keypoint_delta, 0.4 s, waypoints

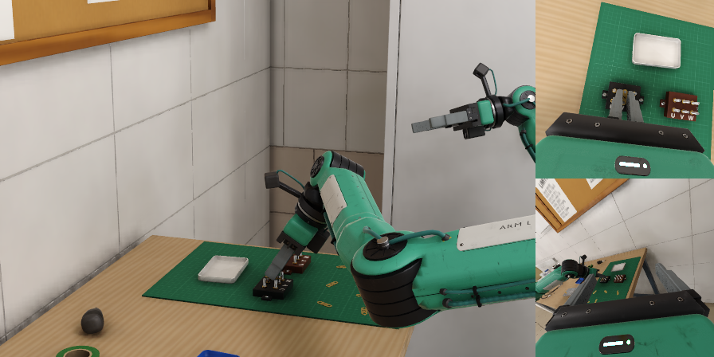R 324 335 1687, -97 16 -17, -12 28 95, 110. L 13 536 1389, -50 85 16, 30 0 95, 9. Camera 576, 0 26 97, 100 0 0

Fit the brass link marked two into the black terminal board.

R500500500500501500499500500 L500509500498499492503499509
